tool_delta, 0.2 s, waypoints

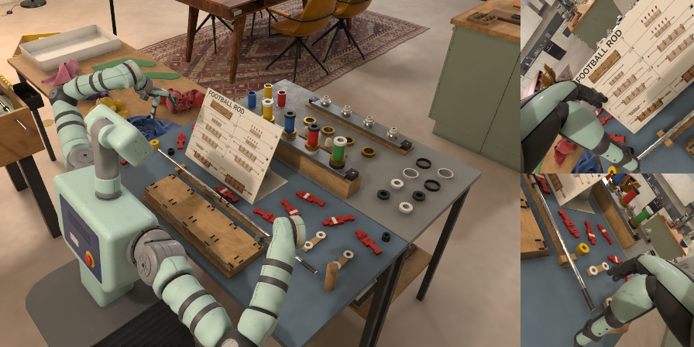R 94 932 790, 0 100 0, 37 0 93, 81, tips 13 -10 103, 18 89 104, 3 90 105. L -340 807 1319, 0 100 0, -73 0 -69, 81, tips 13 9 104, 18 -88 105, 3 -89 105. Base. Camera 1089, 0 64 77, 100 0 0

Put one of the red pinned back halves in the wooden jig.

R499500501t500500500i500500500m500500500 L453431499500500499474t500479502i500515502m500511500 B500500500
